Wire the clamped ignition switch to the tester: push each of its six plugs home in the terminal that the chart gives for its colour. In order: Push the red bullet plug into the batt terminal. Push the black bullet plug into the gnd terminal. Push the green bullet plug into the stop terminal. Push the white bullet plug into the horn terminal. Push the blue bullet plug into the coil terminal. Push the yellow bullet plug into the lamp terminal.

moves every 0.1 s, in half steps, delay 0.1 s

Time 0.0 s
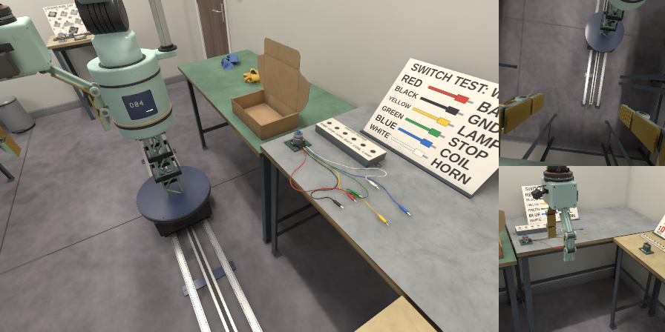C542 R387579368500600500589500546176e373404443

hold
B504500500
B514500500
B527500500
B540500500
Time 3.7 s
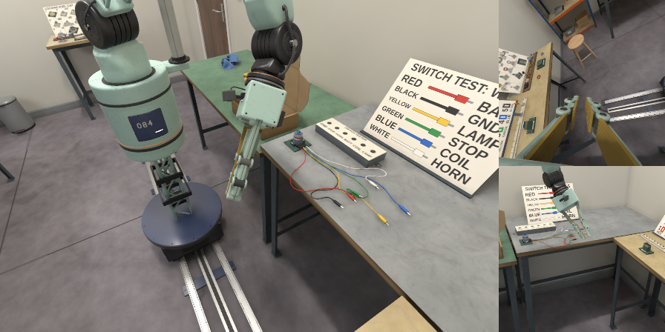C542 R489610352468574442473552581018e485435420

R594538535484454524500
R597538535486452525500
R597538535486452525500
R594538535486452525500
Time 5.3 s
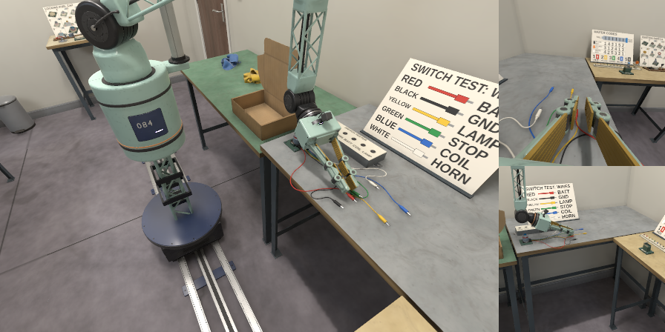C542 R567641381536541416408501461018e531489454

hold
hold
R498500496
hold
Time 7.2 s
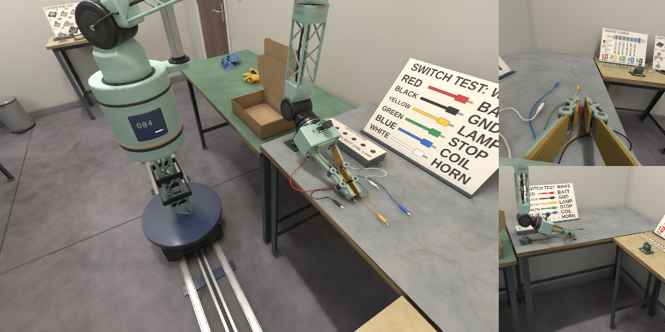C542 R568646379540541418410500456007e531493449

hold
R497500497
R490500491
R484500485
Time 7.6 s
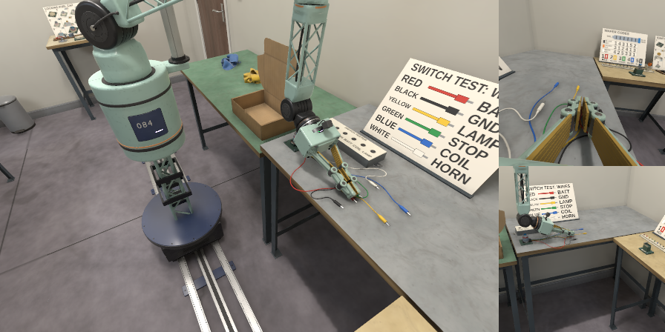C542 R568646378540541418410500456005e531493448

R482500484
R485502490
hold
hold
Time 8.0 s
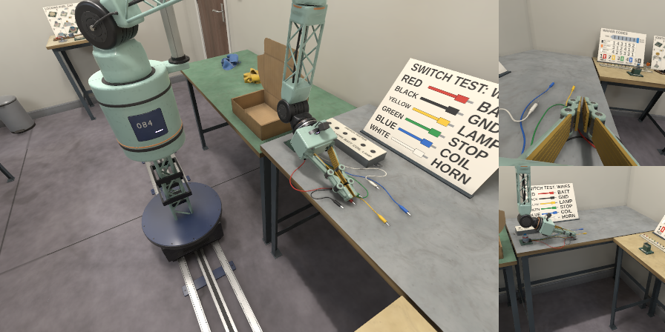C542 R565646376540541418410500456005e530493445

hold
R499490507
R498480517
R497478527
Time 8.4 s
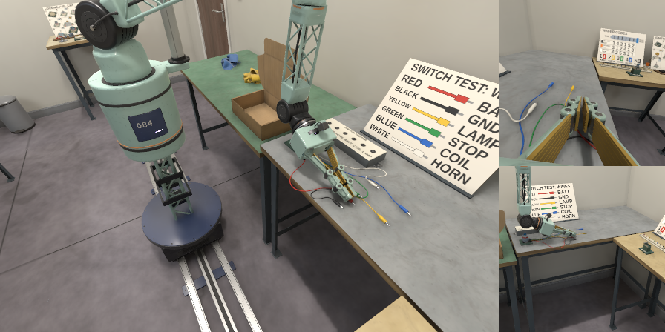C542 R564644377540541418410500456005e530491447

R496486531
R497496521
hold
hold
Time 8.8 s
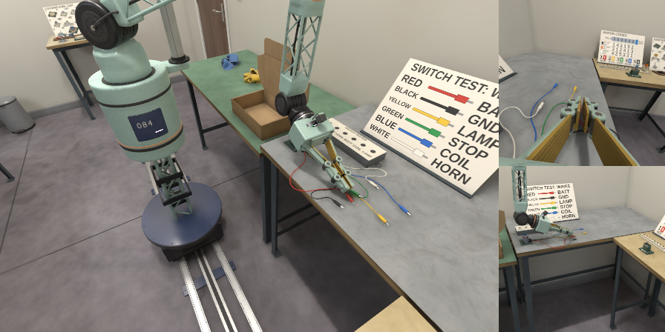C542 R564642382540541418410500456005e530489451

hold
hold
hold
hold
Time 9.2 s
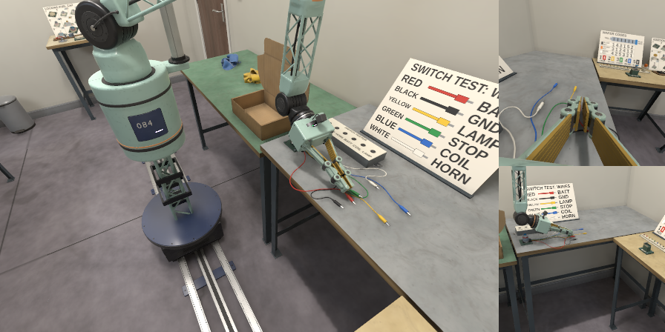C542 R564642382540541418410500456005e530489451

R500500500500500500514
hold
hold
hold
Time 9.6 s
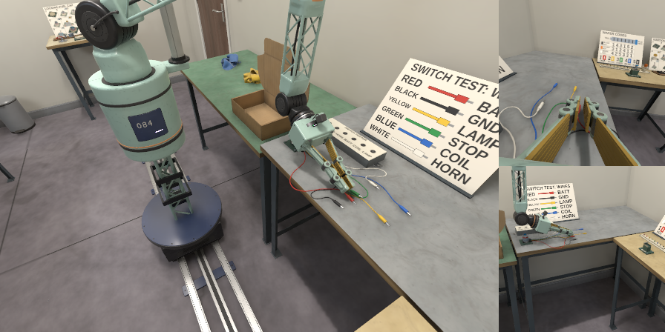C542 R564642382540541418410500456019e530489451

hold
hold
hold
hold
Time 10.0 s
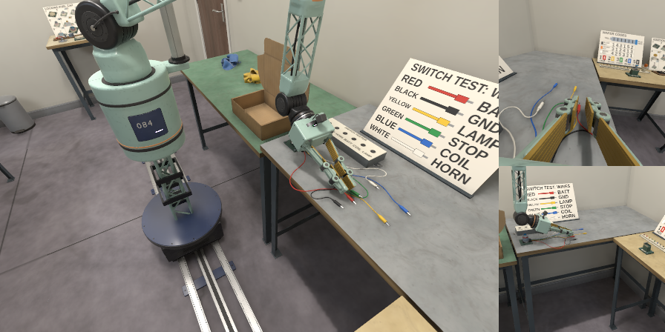C542 R564642382540541418410500456019e530489451

hold
hold
hold
hold
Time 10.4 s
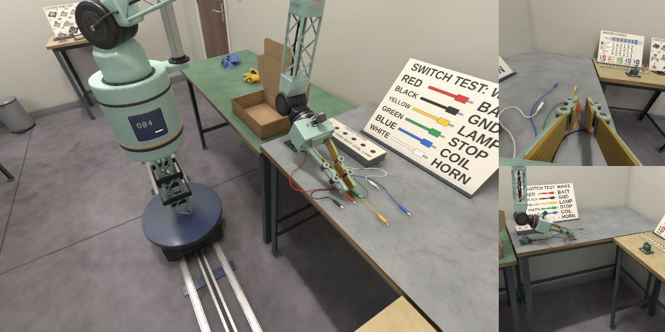C542 R564642382540541418410500456019e530489451

hold
hold
hold
hold
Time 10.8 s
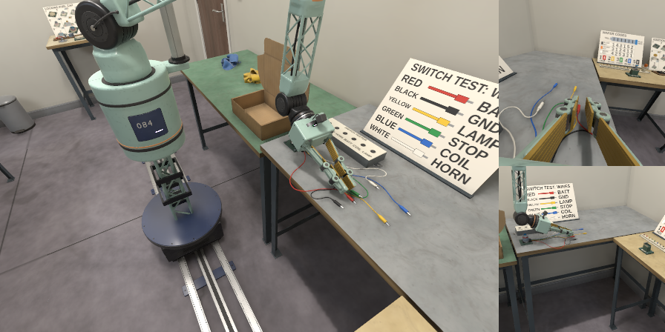C542 R564642382540541418410500456019e530489451

hold
hold
hold
R511508488500500500494
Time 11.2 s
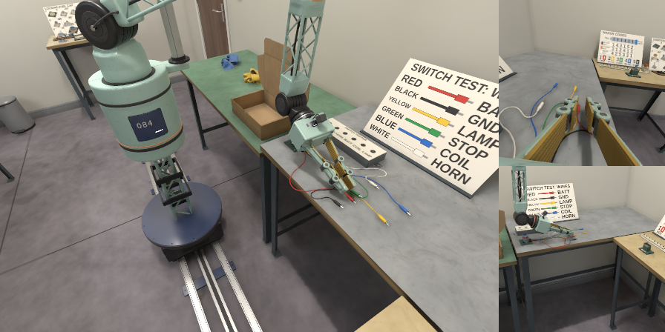C542 R564642382540541418410500456019e530489451

R519516479500502500500
R517524481
R507522493
R496512499
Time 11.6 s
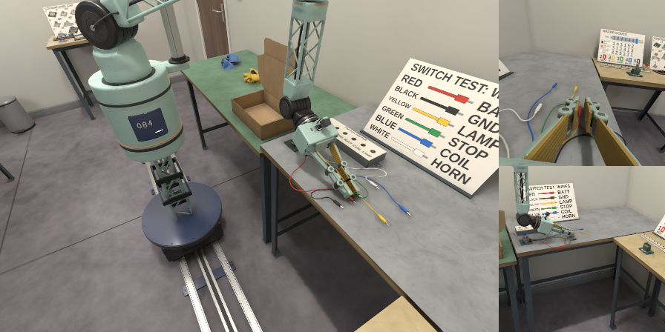C542 R567646378539541417409500458013e531493449

R490506502
R488504505
R489506506
hold
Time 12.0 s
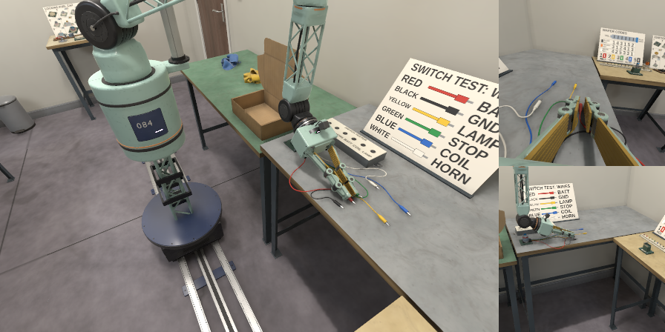C542 R565647379539541418410500457013e532494449

R499500501
hold
hold
hold
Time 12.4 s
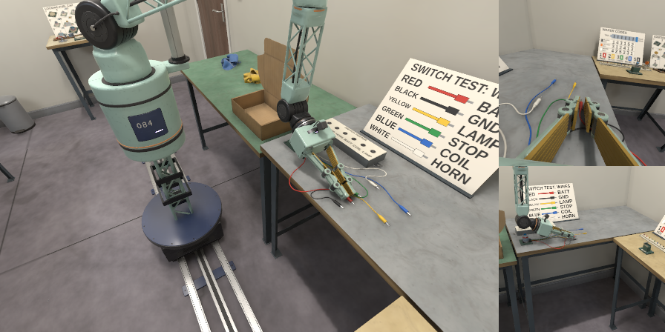C542 R564647380539541418410500457013e532495449

R500500500500500500487
hold
hold
hold
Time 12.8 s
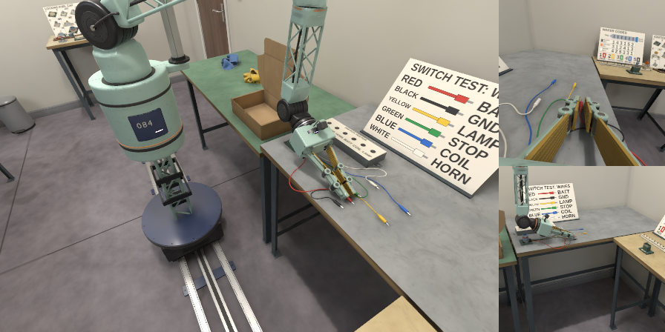C542 R564647380539541418410500457008e532495449

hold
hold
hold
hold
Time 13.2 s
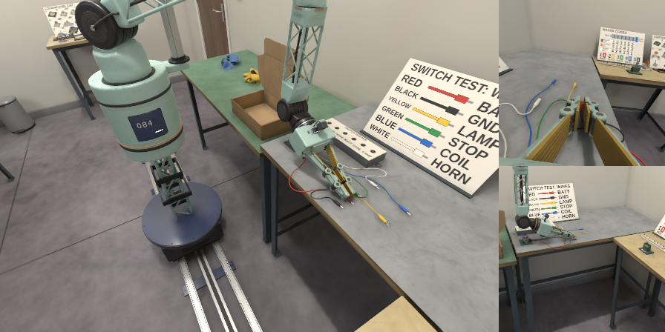C542 R564647380539541418410500457008e532495449

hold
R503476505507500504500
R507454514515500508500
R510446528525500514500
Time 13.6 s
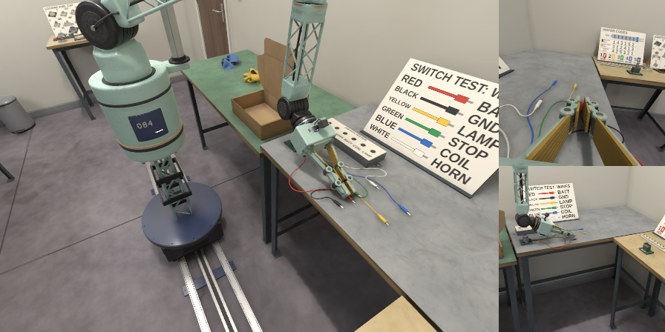C542 R565643381539545419410500457008e529487450

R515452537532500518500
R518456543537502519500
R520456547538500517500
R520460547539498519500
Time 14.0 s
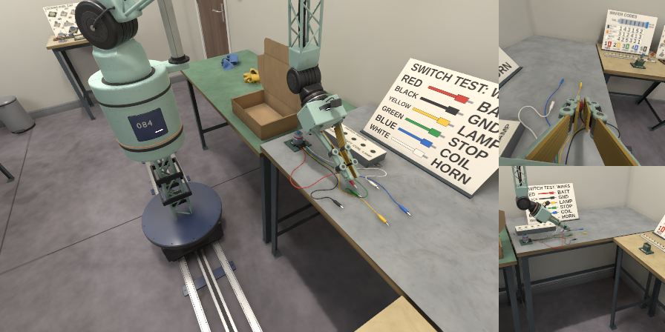C542 R569633389532565431410499457008e519463453

R520462544538498517500
R521468540535498515500
R519476536531500514500
R518482531528500511500
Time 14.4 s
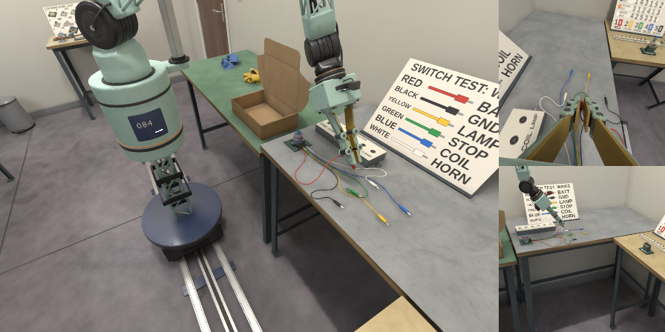C542 R572627398523582447410498457008e510448453

R516486527523498510500
R516490525520498507500
R513492522519498509500
R513492522517498507500
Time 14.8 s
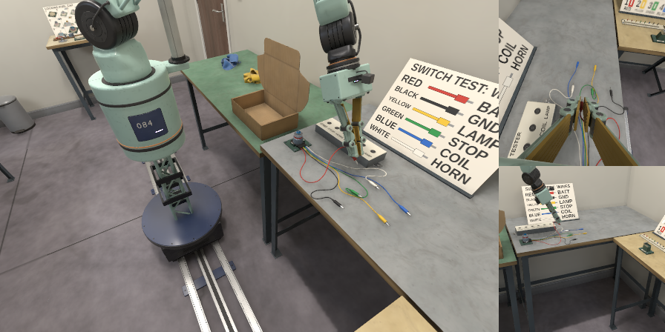C542 R575624403518590460410498456008e506444451

R510494522517500507500
R511496523517500507500
R513498522517500507500
R513496522517500507500
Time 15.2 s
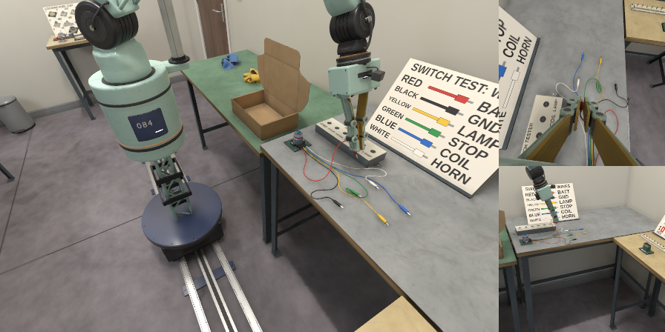C542 R578623408513595470410498456008e506444450

R511498523520500507500
R513500528522498509500
R516500533523498510500
R519502538529500512500
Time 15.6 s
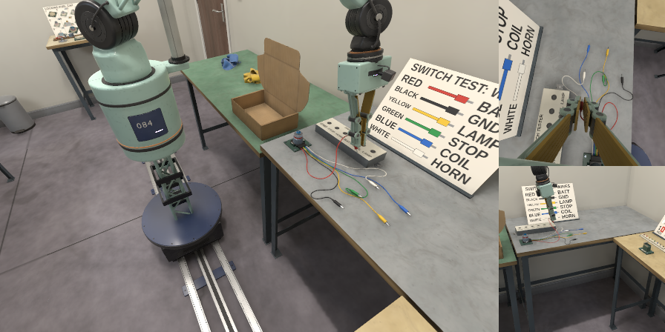C542 R581622414507598483411498455008e506445448

R523502547532500515500
R526504549536498516500
R526506552538498515500
R526508549538500515500
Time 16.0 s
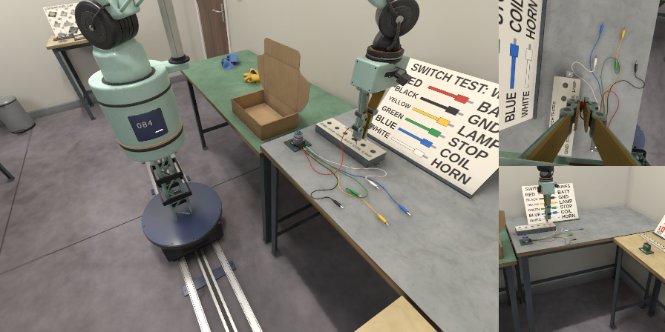C542 R586623424495600505411498454008e511454444

R526508549539500516500
R526512549538500515500
R523518550538500515500
R517530539529500510500
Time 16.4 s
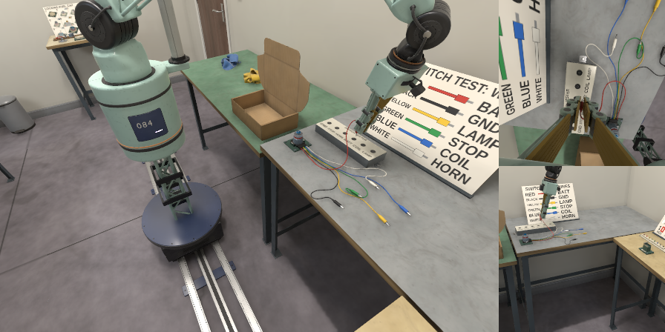C542 R591625434483594529412498453008e519470439

R508544521517502505500
R502538507509502502500
hold
R499502499
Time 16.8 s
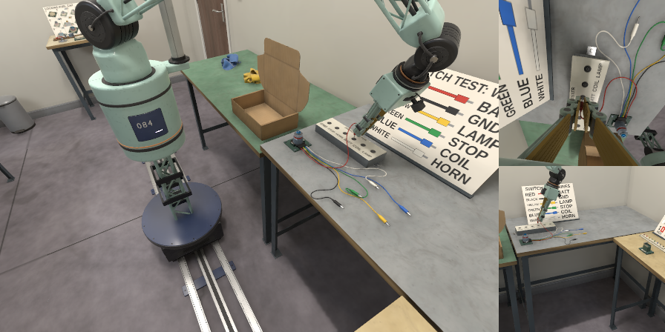C542 R593631437480591536411500453008e523480436

hold
hold
hold
hold
R500502500
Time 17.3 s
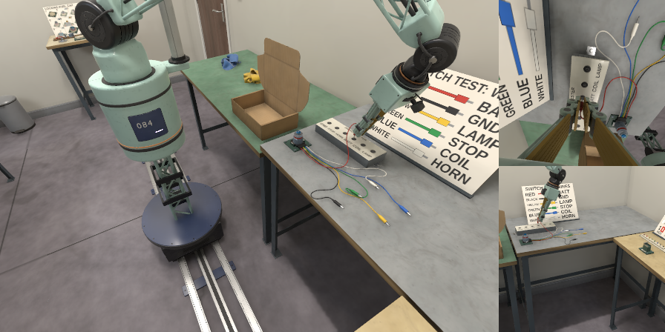C542 R593631437481591536411500454008e522479436

R500504500
R499508501
R499510501
R499510499
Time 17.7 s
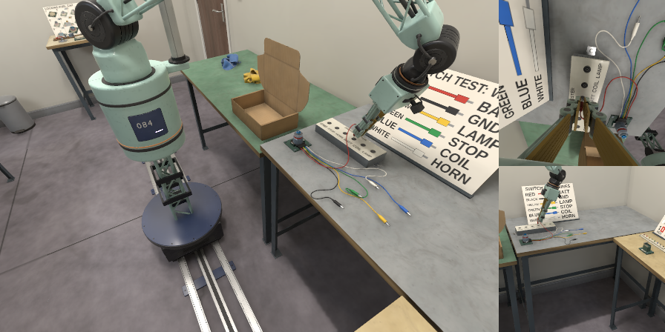C542 R592632437481591536411500454008e523480436

R500514497
R499520499
R500528500
R500534500
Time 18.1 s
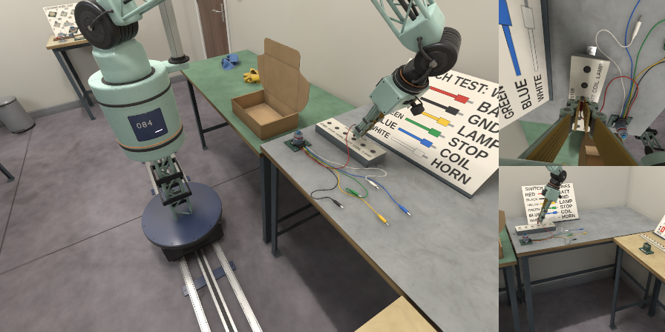C542 R593633437480590538411500454008e523482435

R499538501
R497536503
hold
hold
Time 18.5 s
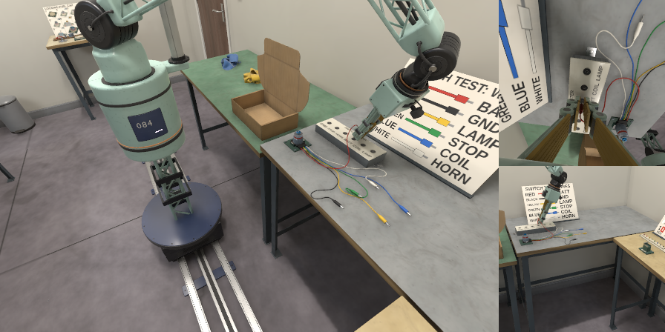C542 R593635437480590538411500454008e524483435

hold
R499526504
R499528504
R497530503
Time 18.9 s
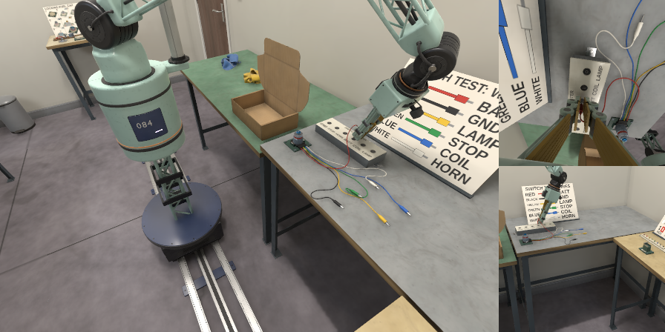C542 R593635437480590538411500453008e524484435

R497530503
hold
hold
hold
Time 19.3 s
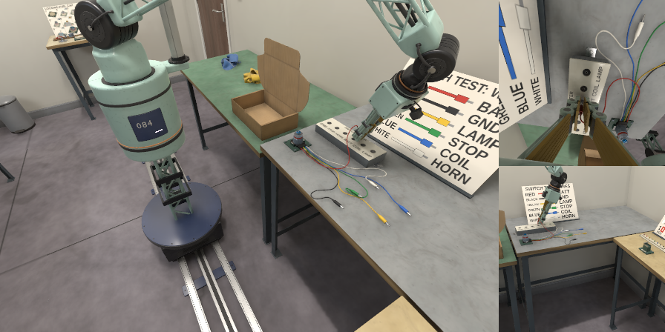C542 R593636436480591538411500454008e524484434

R499510504
R499498504
R499496504
hold
hold
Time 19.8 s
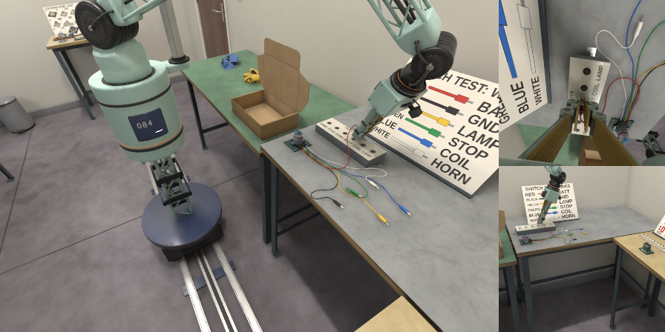C542 R592635437481591536411500454008e523481436

R500500500500500500511
hold
hold
hold
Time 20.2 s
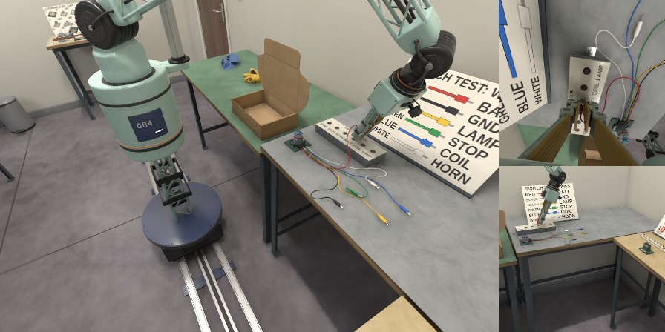C542 R592635437481591536411500454018e523481436

hold
hold
hold
hold
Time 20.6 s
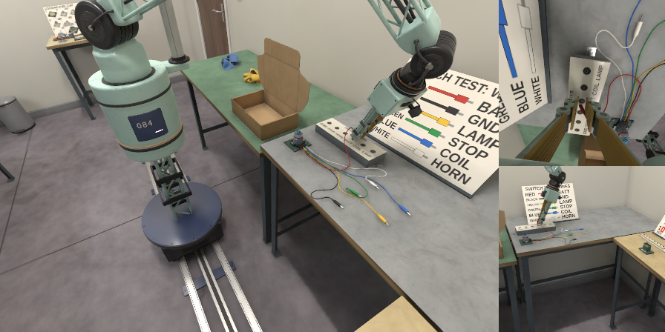C542 R592635437481591536411500454019e523481436

R499498504497500497500
R498496506493500496500
R496492507491500495500
R498496506493500496500
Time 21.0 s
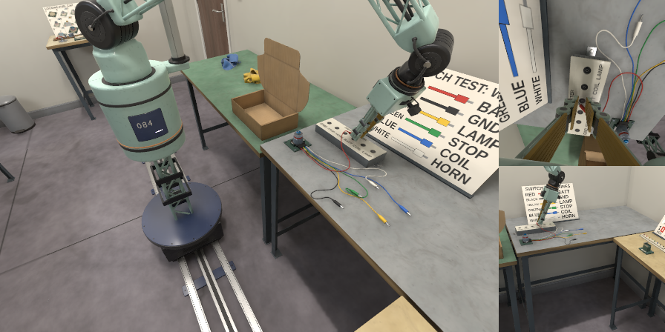C542 R592635438483593533411500454019e522477438

R497496503494500498500
hold
hold
hold
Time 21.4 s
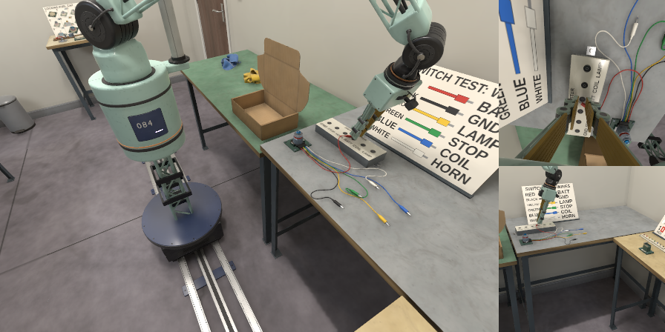C542 R592634438485594530411500454019e522475439

hold
hold
hold
R499502501
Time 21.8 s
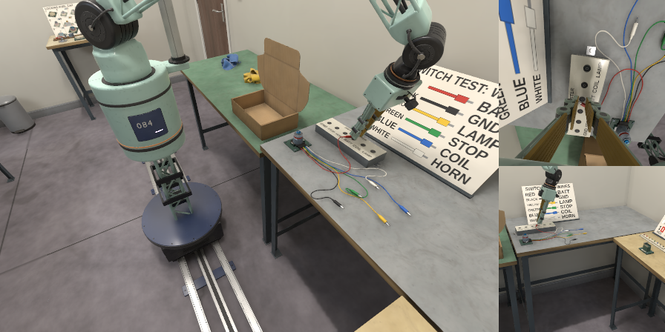C542 R592634439484594530411500454019e522475439

hold
hold
hold
hold
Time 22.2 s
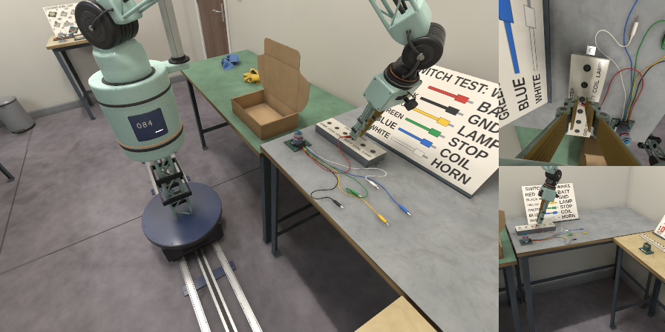C542 R591634439484594530411500454019e522475440

hold
R500500500500500500481
hold
hold
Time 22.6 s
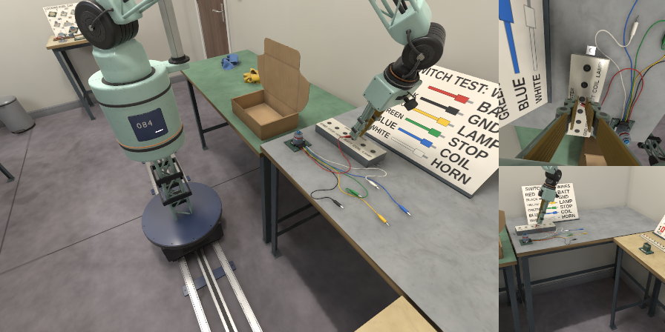C542 R592634439484594530411500454019e522475440

hold
hold
hold
hold
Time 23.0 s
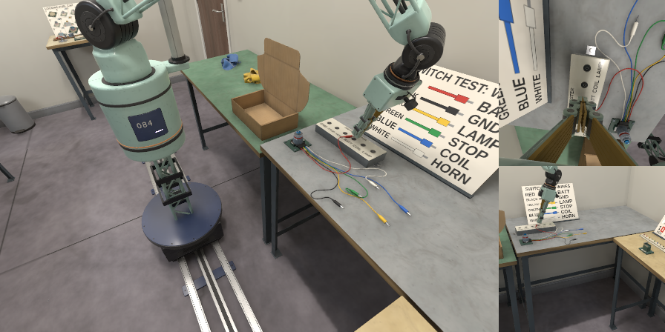C542 R592634439484594530411500454000e522475440

hold
R497498503497490497533
R495498506493480493500
R492496509489472488500
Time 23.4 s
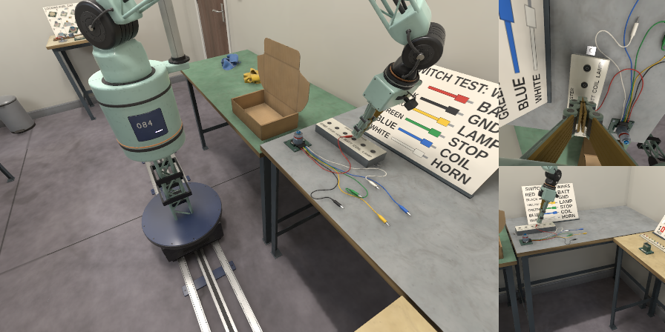C542 R591634439484595528414501450000e521473441

R492496509488468487500
R489494509485468487500
R489496512485468487500
R488494511485466487500
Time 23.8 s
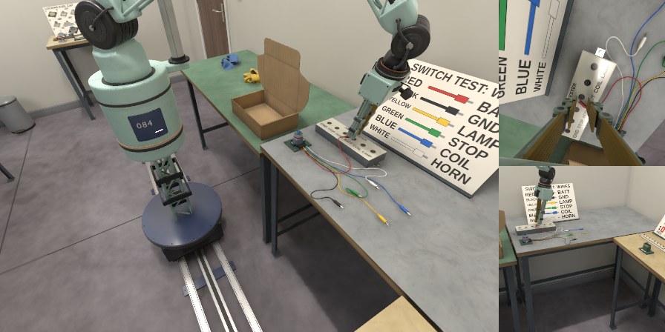C542 R589634441489598517428503431033e519465449

R489494509487466488500
R491496510487466488500
R489498509487468488500
R489504509488474489500
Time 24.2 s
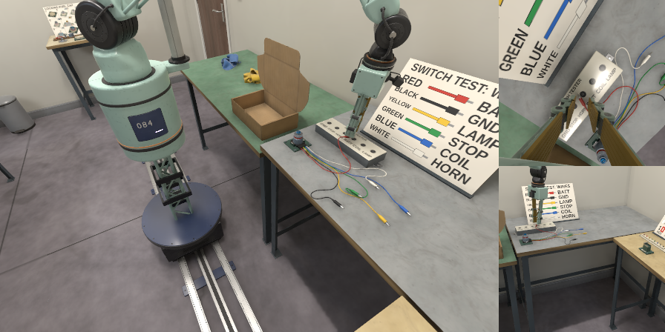C542 R587633443496600506448503415033e516457455

R492514506491480492500
R496526502494490498500
R497530500497496500500
R500520500
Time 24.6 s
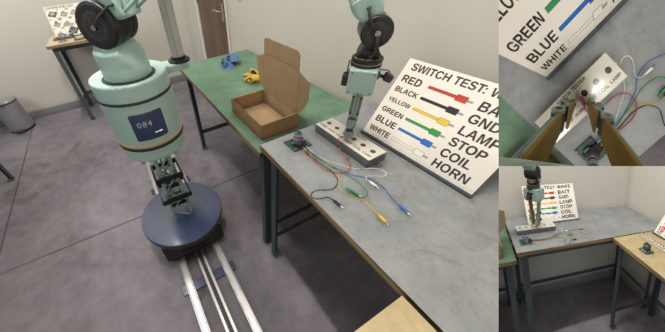C542 R585636444500600500458500409033e517457458

R500508500
hold
hold
R500500500500500500467
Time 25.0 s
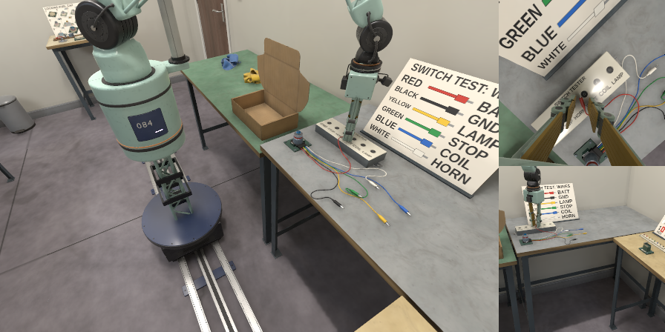C542 R585638444500600500459500409033e517458458

hold
hold
hold
hold
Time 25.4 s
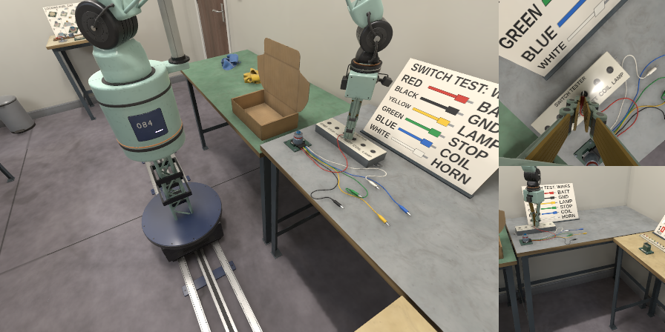C542 R585638444500600500459500409008e517458458

hold
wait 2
R495480482500506500500
R489462461500514500500
R476468431501520499500
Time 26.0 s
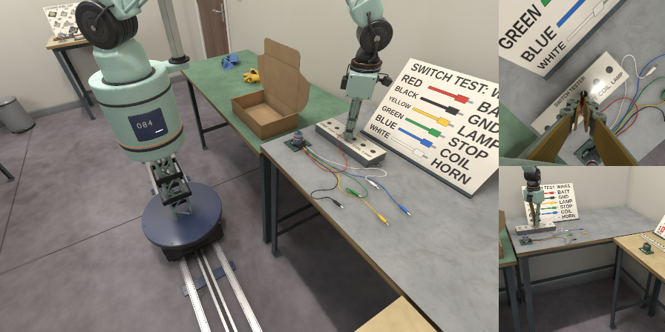C542 R585636442500600499456499410008e515455456

R469492406501524501500
R464506393501526501500
R464504393499526501500
R464502393497526500500
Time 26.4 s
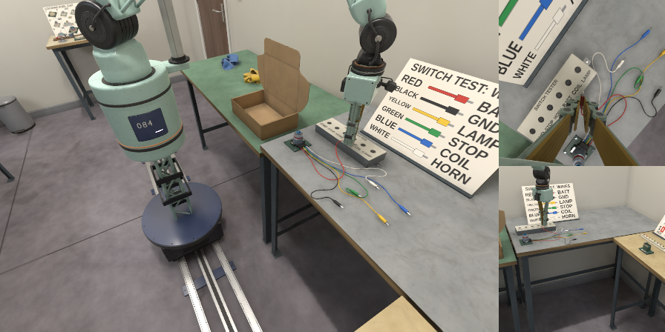C542 R578633422500600501441501419008e510454441

R464502393497528500500
R465504394497526500500
R468506394497526500500
R475510392499526501500
